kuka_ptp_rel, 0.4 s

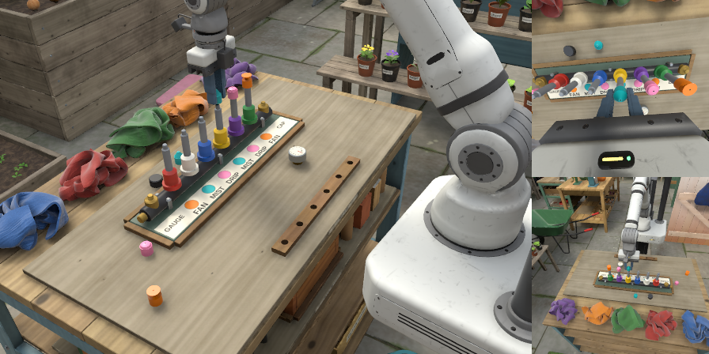R joints -1 35 89 0 56 -6, 646 7 186, 0 0 -100, 12 -99 0, 22. Torso joints 537. Base. Camera -104 746 752, 51 -61 -61, -78 -62 -4

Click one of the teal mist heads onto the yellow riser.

PTP_REL {A1 -0.04, A2 0.33, A3 0.16, A4 0.00, A5 -0.47, A6 0.04}
GRIP(0.0)
